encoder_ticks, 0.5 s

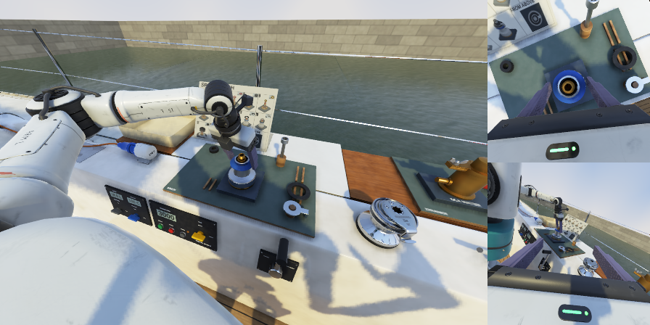R joints -34 30 69 129 -40 88 -65, 258 -301 275, 49 87 -7, 86 -46 21, 128. L joints 95 63 -91 113 -103 79 51, 511 291 129, 36 0 -93, 0 -100 0, 90. Torso joints 308. Base. Head 33 40. Camera 141 46 496, 64 41 -65, 54 -84 0
1666,2389,2832,3512,1589,3047,1310,128,3126,2760,1018,3328,876,2949,2630,90,308,0,0,2048,2423,2508

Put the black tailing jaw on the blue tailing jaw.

1666,2389,2832,3512,1589,3047,1310,128,3142,2755,1031,3321,895,2971,2623,95,308,0,0,2048,2421,2508
